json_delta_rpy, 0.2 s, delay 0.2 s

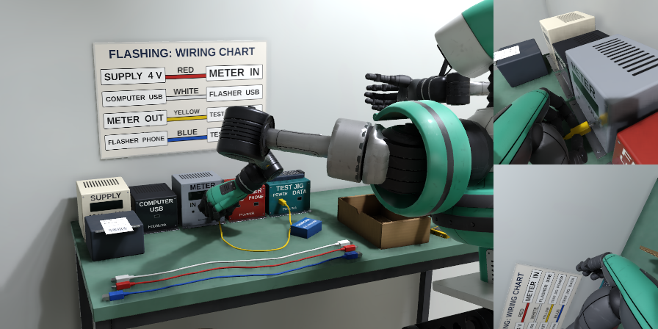R 501 6 378, 61 79 11, 75 -53 -39, 96, tips 15 -12 123, 21 106 124, 4 106 125, -13 107 122, -28 104 102. L 655 361 28, 46 -2 -89, -11 -99 -4, 1, tips 18 -34 107, 19 -56 108, 7 -45 63, -10 -43 55, -22 -42 51. Base. Camera -683 803 527, 90 -36 -25, -37 -93 0

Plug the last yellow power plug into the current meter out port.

{"left": {"position": {"x": -7.0, "y": 0.0, "z": 0.4}, "grip": 0.00}, "base": {"forward": 0.2, "left": 0.0, "turn_left": -0.1}}
